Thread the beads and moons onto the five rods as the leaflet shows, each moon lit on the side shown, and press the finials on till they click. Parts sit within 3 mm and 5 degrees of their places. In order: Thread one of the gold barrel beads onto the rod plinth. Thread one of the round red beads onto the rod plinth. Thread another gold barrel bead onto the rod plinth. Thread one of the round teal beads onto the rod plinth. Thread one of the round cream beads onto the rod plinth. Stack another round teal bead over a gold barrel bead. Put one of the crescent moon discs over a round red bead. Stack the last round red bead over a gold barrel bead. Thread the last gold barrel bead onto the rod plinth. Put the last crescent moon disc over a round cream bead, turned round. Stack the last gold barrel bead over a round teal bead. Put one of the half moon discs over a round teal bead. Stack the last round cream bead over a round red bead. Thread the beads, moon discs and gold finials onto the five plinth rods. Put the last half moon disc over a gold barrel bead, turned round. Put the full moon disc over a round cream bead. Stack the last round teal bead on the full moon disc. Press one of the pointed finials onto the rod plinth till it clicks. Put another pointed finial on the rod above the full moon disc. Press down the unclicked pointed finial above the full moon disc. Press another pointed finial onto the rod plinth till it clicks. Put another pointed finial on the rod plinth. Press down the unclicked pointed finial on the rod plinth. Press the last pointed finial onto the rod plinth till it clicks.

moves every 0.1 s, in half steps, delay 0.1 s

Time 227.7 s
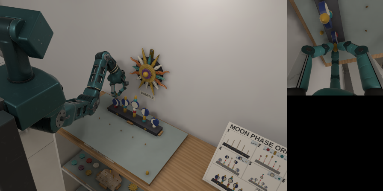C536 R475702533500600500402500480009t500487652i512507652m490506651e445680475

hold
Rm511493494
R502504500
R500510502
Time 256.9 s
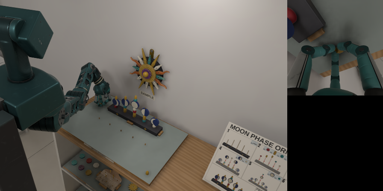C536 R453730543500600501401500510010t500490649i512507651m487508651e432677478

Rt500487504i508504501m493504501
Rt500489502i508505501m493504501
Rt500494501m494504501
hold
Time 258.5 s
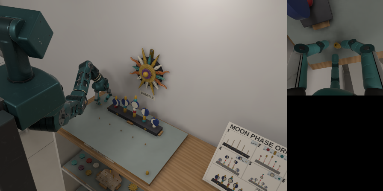C536 R451724543502600500402502478033t500475652i521512652m478513652e431682475

R494494502498464498500
R494496502498466498500
R494494502500466498500
R494494500500464498500
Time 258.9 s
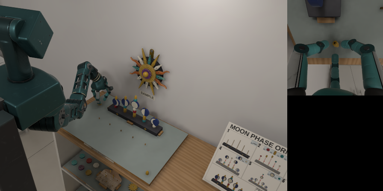C536 R450723543504600499411503454033t500475652i521512652m478513652e430685473

R494494500498464498500
R494494500498464498500
R494496502498464498500
R496496502498466498500
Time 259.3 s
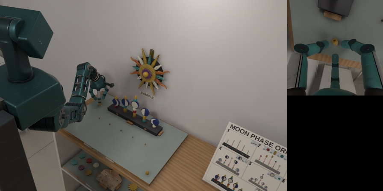C536 R448721543506600500430504429033t500475652i521512652m478513652e431689470

R496496502498468498500
R496500500498472500500
R496502500498480500500
hold
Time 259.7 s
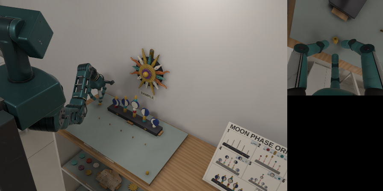C536 R448721544507600499444504417033t500475652i521512652m478513652e431691469

R500500500500498500500
hold
hold
R500512500m501499500
R500526500500498500500t500504499i495497498m505497498
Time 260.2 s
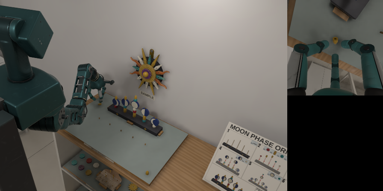C536 R447721544507600499446503416033t500475652i521512652m478513652e431691468

R500536500t500502500i499499500m501499500
R500536498i498499500m502499500
R500528498t500504498i495497498m505497498
R500514500t500501500i500500501m501500500
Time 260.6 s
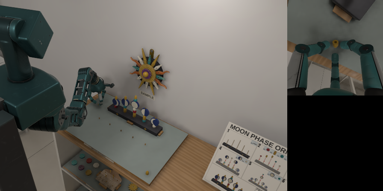C536 R447728543507600499447503415028t500477652i519511652m481511652e431693466

R500506500t500503499i497498499m504498499
Rt500498501i501501501m499501501
Rt500498501i502501501m498501501
Rt500500501i500500501m499500501
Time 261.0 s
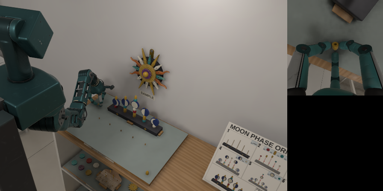C536 R447730543507600499447503415023t500479651i517510651m484509651e431694466

Rt500503501i497499501m502499501
Rt500504500
Rt500505500i496498500m503498501
Rt500502499i498499499m502499499
Rt500505498i494496497m506497497
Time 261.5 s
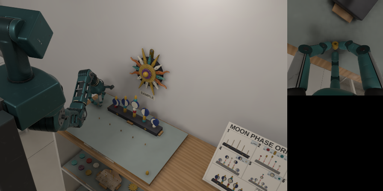C536 R447729543507600500447503415018t500483652i515508653m485509653e431694466

Rt500505498i493496497m507496497
hold
hold
Rm501499499
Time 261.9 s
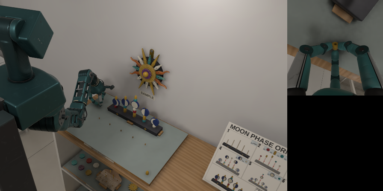C536 R447730543507600499447503415012t500484652i513508652m490506650e431694466

hold
R500498500502500502500
R502482498
R506464494506506500500
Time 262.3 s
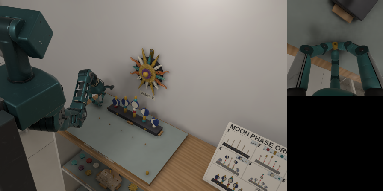C536 R447729543506600500447504415011t500484652i513507652m490506650e432694466

R519450483518522503500
R532448468530536506500
R540450458538544508500
R544456454541548512500
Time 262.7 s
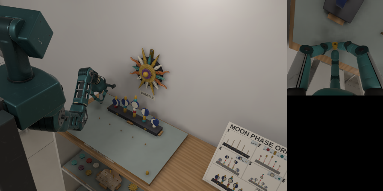C536 R452719539505599515432515428011t500484652i513507652m490505650e433700460

R546464454543548514500
R548468454543548514500
R551470453543546516500
R551472451543544518500
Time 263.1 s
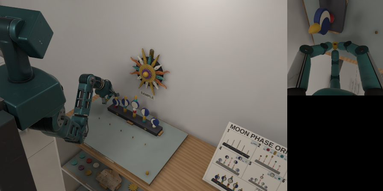C536 R462710530506589545410524463011t500484652i513507652m490505650e436709448

R553474449545540520500
R555476451547538521500
R557478451549538523500
R557478451551536523500
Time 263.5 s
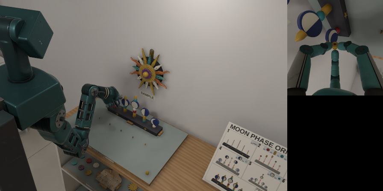C536 R474704520510570570401515499011t500484652i513507652m490505650e438715434

R561478453551532523500
R564480455553528523500i496496498m501499500
R568484460557526525500i496496498
R570486464557522525500i496496498
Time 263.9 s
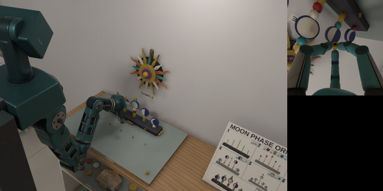C536 R486700512517545587402496521011t500484652i513507652m491505650e438719422

R574488468559516523500i496496497
R579490474559512523500i496496497
R581494480557508521500i496496497
R581496484553502519500i496496498
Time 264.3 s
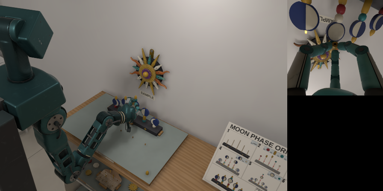C536 R504695505524504597410465524011t500484652i513507652m491505650e436721411

R565502489543498514500i496496498
R544506494528498507500i496496498
R522506499514500503500i496496498
Ri496496498
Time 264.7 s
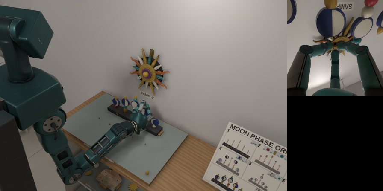C536 R517695503524480595413452512011t500484652i513507652m491505650e439720411

R500500500i496496498
Ri496496498
Ri496496498
R500500500502500498500i496496498
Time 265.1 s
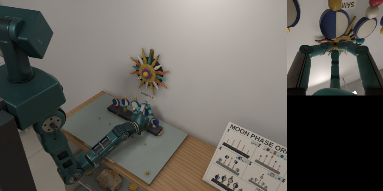C536 R517695503524479595413452511011t500484652i513507652m491505650e439720411

R498500498506498498500i496496498
R498502496508498496500i496496497
R500502496508500496500i496496497
R500506498i496496498
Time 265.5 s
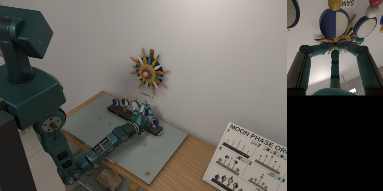C536 R517695502523474594412453509011t500484652i513507652m491505650e438721410

R498510500502500500500i497496498
R498512500i497496498
R500512500t500505498i496495498
R500512500i496495498
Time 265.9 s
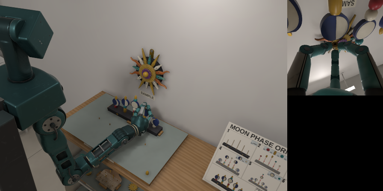C536 R517697502523473593412453508011t500484652i513507652m491505650e437721410

R500512500i496495498
R500510500i495495497m501499499
R500506500i495495497
Ri495495497
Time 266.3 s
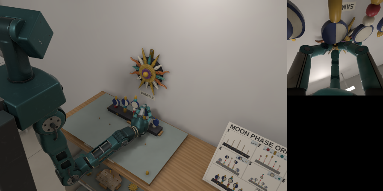C536 R517699502523473593412453508010t500484652i513508652m491505650e437721410

Ri495495497
Ri495495497
Ri495495497
Ri495495497
Rt500503499i497496498
Rt500501500i499499500
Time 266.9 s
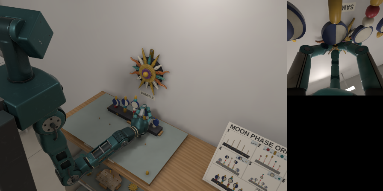C536 R517700502523473593412453508010t500484652i513507652m492505649e437721410

Rt500499500i501500500m499500500
Rt500499500i501501500m498501500
Rt500498499i502501499
Rt500498499i502501499m497502500
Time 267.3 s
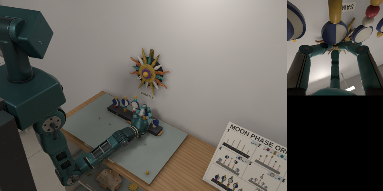C536 R517700502523473593412453508013t500483652i514508653m491505649e437721410

Rt500495500i505503500m494503501
Rm493504502
Rm493504503
hold
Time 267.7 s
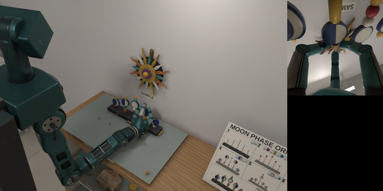C536 R517700502523473593412453508024t500478652i519511652m485509650e437721410

Rm497502501
Rm498501501
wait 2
R500498500
R500490500e500490500
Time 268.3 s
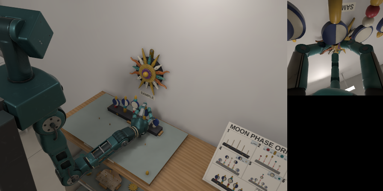C536 R517700502523473593412453508028t500477652i519511652m481511652e437721410

R500476500e500476500
R500462500e500464500
R500450500e502458500
R500448500e502456502
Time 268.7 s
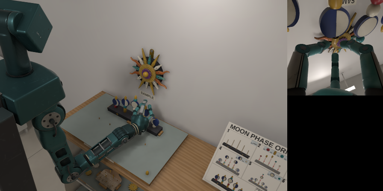C536 R517692502523473593412453508028t500477652i519511652m481511652e437714410

R500452500e500458500
R500458500e500458500
R500458500e500458500
R500462500e500458500
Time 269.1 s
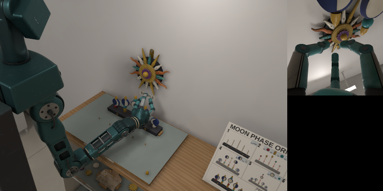C536 R517682502523473593412453508028t500477652i519511652m481511652e437705410

R500460500e500458500
R498458500e500458500
R498464500e498458498
R500476500e498462498
